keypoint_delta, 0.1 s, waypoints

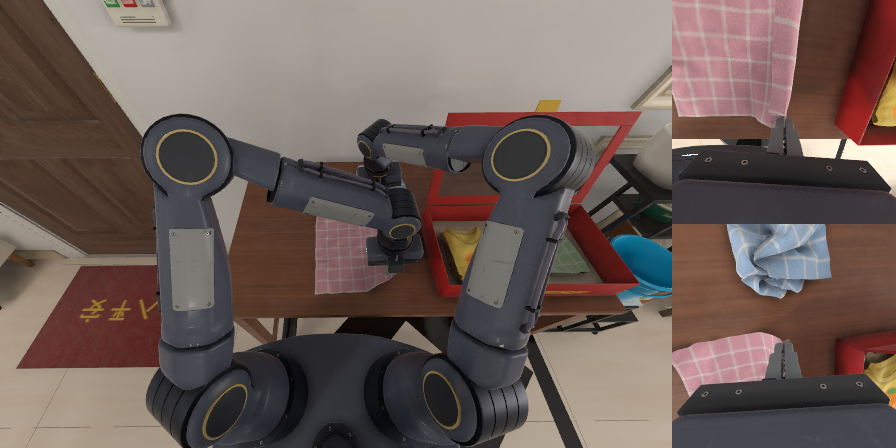R 132 565 501, 18 98 10, 98 -18 1, 2. L 134 562 266, 12 99 0, 99 -12 1, 2. Base. Head 0 54. Camera 651, 0 81 58, 100 0 0

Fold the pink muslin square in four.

R450485501527496499518494499 L455482501508498499517498499 B500501500 E504500
